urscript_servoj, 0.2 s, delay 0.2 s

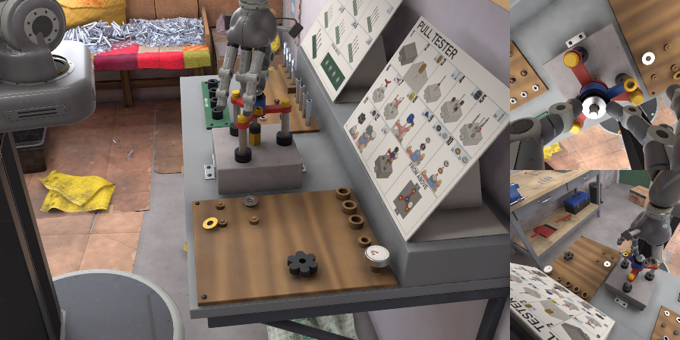R joints -33 21 -47 120 8 55 88, 506 -54 208, 0 0 -100, -64 -77 -1, 31, tips 0 -29 176, 30 100 174, 0 25 178, -30 101 174. Torso joints 777. Camera 220 -1124 716, 22 81 -55, 97 -26 0
servoj([-0.5764, 0.3692, -0.8225, 2.0963, 0.1332, 0.9569, 1.5288])
rq_move(204)
set_thumb([0.000, -0.029, 0.176])
set_index([0.030, 0.100, 0.174])
set_middle([0.000, 0.025, 0.178])
set_ring([-0.030, 0.101, 0.174])
set_torso([0.777])

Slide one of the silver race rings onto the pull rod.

servoj([-0.6034, 0.3391, -0.8486, 2.0806, 0.0812, 1.0021, 1.5585])
rq_move(185)
set_thumb([0.000, -0.034, 0.176])
set_index([0.030, 0.106, 0.170])
set_middle([0.000, 0.031, 0.178])
set_ring([-0.030, 0.107, 0.170])
